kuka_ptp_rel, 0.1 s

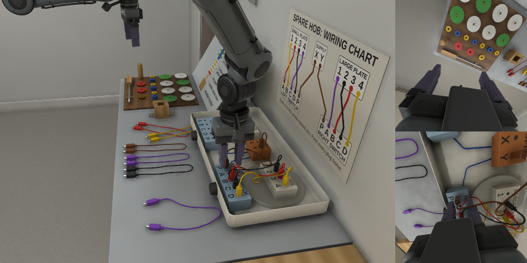R joints 38 74 -88 98 -43 -19 28, 286 -448 82, 0 0 -100, 98 -21 0, 31. L joints -38 7 -6 140 9 -101 0, 214 239 215, 0 0 -100, 0 -100 0, 94. Torso joints 786. Base. Camera -61 -1012 589, 35 77 -54, 91 -40 1

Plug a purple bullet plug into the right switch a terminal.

R: PTP_REL {A1 -0.26, A2 -0.49, A3 -0.09, A4 -0.71, A5 0.41, A6 0.08, A7 -0.27}
